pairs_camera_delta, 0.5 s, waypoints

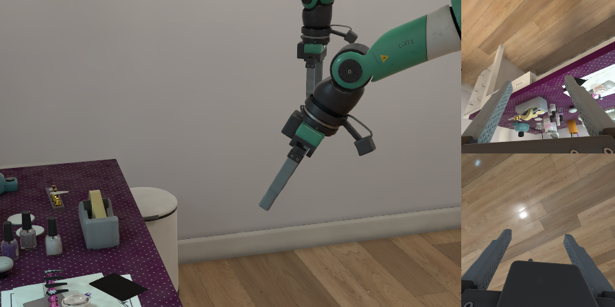R 197 -129 1811, 0 95 32, 29 -30 91, 80. L 71 62 1234, -46 79 41, -29 30 -91, 80. Base. Camera 1344, 0 -95 -32

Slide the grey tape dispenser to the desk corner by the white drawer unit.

R: position x=+0 y=+0 z=+0 rotation rx=+0.0 ry=+0.0 rz=-0.1 | L: position x=+0 y=+0 z=+0 | base forward=+28 left=-49 turn_left=-12.1
